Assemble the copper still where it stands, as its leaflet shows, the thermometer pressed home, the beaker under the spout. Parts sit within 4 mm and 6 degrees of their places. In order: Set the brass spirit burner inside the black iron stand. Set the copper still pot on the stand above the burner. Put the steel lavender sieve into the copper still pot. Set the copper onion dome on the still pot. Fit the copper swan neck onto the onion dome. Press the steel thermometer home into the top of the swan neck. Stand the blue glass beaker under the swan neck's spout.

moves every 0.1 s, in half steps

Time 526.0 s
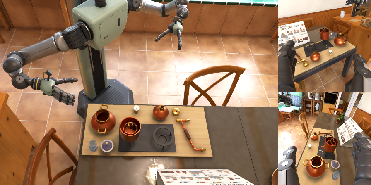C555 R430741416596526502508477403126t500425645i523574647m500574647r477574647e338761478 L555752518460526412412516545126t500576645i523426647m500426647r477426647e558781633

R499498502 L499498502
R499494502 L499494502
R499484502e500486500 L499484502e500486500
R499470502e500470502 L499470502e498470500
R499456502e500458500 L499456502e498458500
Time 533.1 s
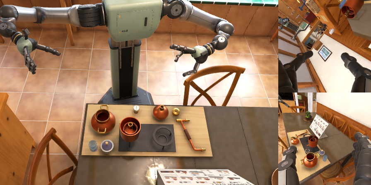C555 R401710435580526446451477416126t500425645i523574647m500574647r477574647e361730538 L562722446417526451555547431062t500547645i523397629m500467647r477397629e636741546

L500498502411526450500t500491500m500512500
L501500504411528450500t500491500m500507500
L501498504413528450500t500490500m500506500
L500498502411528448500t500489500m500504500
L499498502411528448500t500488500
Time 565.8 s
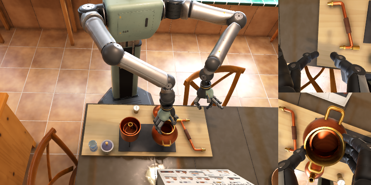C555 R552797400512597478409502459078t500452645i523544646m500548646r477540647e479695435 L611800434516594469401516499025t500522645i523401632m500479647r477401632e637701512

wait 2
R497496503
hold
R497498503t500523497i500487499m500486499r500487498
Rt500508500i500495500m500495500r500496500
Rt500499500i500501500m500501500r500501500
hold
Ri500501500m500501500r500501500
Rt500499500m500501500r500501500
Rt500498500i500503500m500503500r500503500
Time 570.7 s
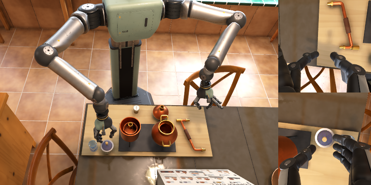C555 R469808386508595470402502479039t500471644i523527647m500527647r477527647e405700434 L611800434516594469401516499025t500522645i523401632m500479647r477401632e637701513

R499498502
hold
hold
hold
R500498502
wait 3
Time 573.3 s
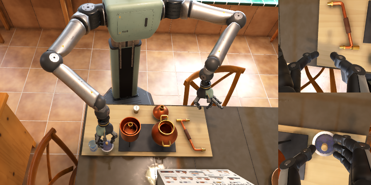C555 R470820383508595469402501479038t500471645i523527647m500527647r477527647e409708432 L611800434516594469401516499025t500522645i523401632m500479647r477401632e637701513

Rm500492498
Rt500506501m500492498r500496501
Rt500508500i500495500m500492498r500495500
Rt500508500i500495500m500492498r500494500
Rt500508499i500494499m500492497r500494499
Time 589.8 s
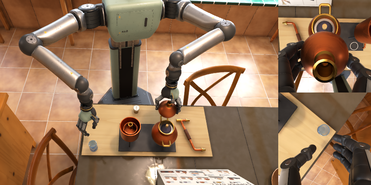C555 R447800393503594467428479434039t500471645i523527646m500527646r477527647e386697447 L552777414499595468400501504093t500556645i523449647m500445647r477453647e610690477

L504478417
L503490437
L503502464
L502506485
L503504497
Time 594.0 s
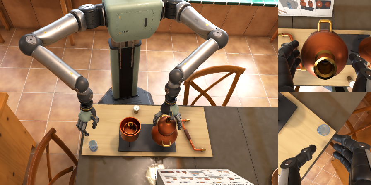C555 R447800393503594467428479434039t500471645i523527646m500527646r477527647e386697447 L552789399500594465400501503112t500565645i523437647m500436646r477437647e603697471

L500444502t500490500i500511500m500511500r500511500
L505436505t500492500i500511500m500511500r500511500
L509438512502498500500t500494500i500511500m500511500r500511500
L521456526504496501500t500494500i500511500m500511500r500511500
L537480540507494502500t500493500i500511500m500511500r500511500
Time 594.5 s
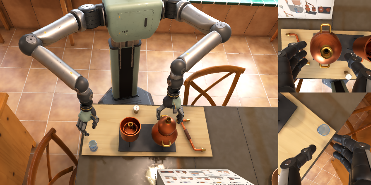C555 R447800393503594467428479434039t500471645i523527646m500527646r477527647e386697447 L554774401500594466400501501085t500555645i523453646m500452646r477453647e606689474

L552506557509492504500t500492500i500511500m500511500r500511500
L561524571511490503500t500491500i500512500m500512500r500512500
L565532578511488503500t500490500i500511500m500512500r500511500
L565534577511488503500t500490500i500505500m500505500r500505500e549514547
L564538573513488503500t500490500i500504500m500505500r500504500
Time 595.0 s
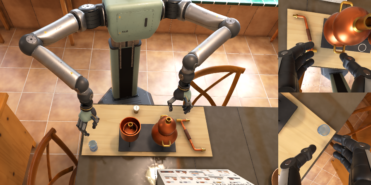C555 R447800393503594467428479434039t500471645i523527646m500527646r477527647e386697447 L570780419500597475400498491057t500543645i523469646m500468646r477469647e620692486

L559540561513490503500t500490500
L553554540513490501500t500498500m500501500
L547566513513488501500t500490498i500507499m500506499r500507499
L535576483513488501500t500498500i500501500m500501500r500501500
L528584462511488501500t500495500
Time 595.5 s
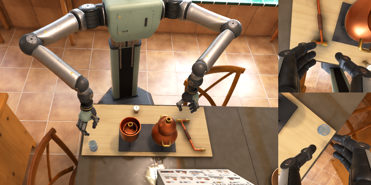C555 R447799393503594467428479434039t500471645i523527646m500527646r477527647e386697447 L583797426500599487402498481042t500532644i523474646m500473646r477473646e625700490

L524588455511488501500
L526590454511488501500
L522582457510490499500t500499500
L519572462508490500500i500499500
L514552474504492499500
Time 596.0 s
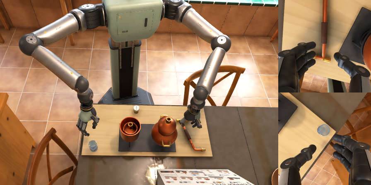C555 R447800393503594467428479434039t500471645i523527646m500527646r477527647e386697447 L590820414500600498404499470041t500531645i523472646m500472646r477472647e612713477

L511532485502496500500
L505512495
L500502500
hold
hold
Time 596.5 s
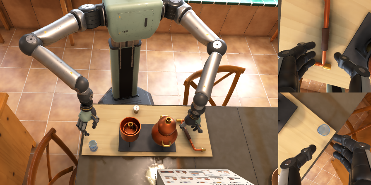C555 R447800393503594467428479434039t500471645i523527646m500527646r477527647e386697447 L591824412500600499405500469041t500531645i523471646m500472646r477472647e609716475

L500508502
L500520502
L501534504
L501546504
L500548502
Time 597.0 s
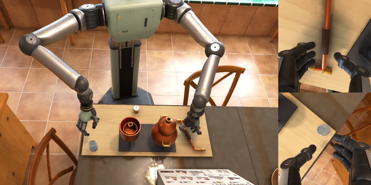C555 R447800393503594467428479434039t500471645i523527646m500527646r477527647e386697447 L591832412500600499405500469041t500531645i523471646m500472646r477472647e607721474

L500538502
L500524502
L499512502
L500504502
L501500504
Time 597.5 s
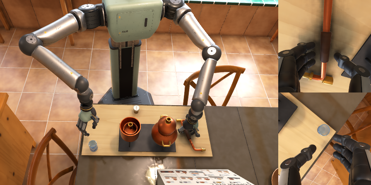C555 R447800393503594467428479434039t500471645i523527646m500527646r477527647e386697447 L591838411500600499405500469041t500531645i523471646m500472646r477472647e605725473

hold
hold
Rt500498500i500502500m500501500r500502500 Lt500499500i500501500m500501500r500502500
Rm500502500 Lt500496500i500505500m500504500r500505500
Lr500505500
Lt500495500i500505500m500504500r500505500
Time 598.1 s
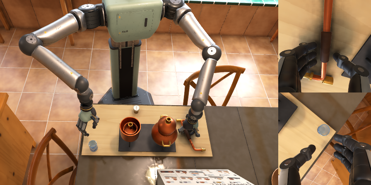C555 R447800393503594467428479434042t500470645i523529646m500529646r477528647e386697447 L591838412500600499405500469035t500528645i523475646m500475646r477476647e605725473

Lt500496500i500505500m500504500r500505500
Lt500496500i500505500m500504500r500505500
Lt500496500i500505500m500504500r500505500
Lt500496500i500505500m500504500r500505500
Lt500496500i500505500m500504500r500505500
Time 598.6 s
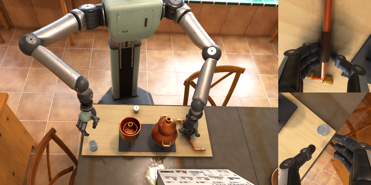C555 R447800393503594467428479434042t500470645i523529646m500529646r477529647e386697447 L591838412500600499405500469024t500522645i523482646m500480646r477483647e605725473

Lt500496500i500505500m500504500r500505500
Lt500496500i500499500m500504500r500505500
Lt500501500i500499500m500504500r500505500
Lm500499500r500505500
Lt500490497i500506498m500504499r500505498
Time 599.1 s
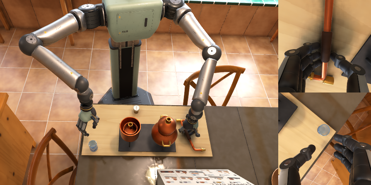C555 R447800393503594467428479434042t500470645i523529646m500529646r477529647e386697447 L591838412500600499405500469020t500522645i523482647m500483646r477488647e605725473

Lt500479492i500512496m500509497r500508496
Lt500472487i500515495m500513495r500512494
R500496502 Li500514495r500513494
R501488506499502496500 L500490502i500515495m500514495r500514494
R504476509502506491500 L499478502
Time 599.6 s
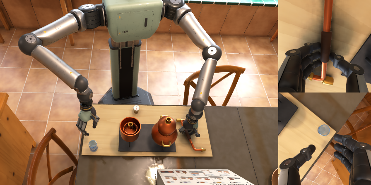C555 R447798393504594467426481435042t500470645i523529646m500529646r477529647e385697447 L591837412500600499405500469016t500518644i523484647m500484646r477488647e605724473

R506458515506512484500 L495456503501500504500
R507442521509516479500 L488436503500502508500
R506430525510520475500 L478416503501504512500
R509424527512522472500 L470404505500506516500
R510422524514522472500 L464396505501508522500
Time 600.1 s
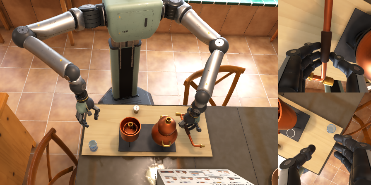C555 R449781399520594473415504448042t500470645i523529646m500529646r477529647e376696457 L585817412489599499405490472016t500518644i523484647m500484646r477488647e611714476

R510422524516522473500e475488533 L462396505502508524500e515450511
R510424524518522473500 L460398504502508524500
R510424524518522473500 L460396504502508524500
R511422526518520473500 L460396504500508525500
R509422527518520475500 L460398506500508525500
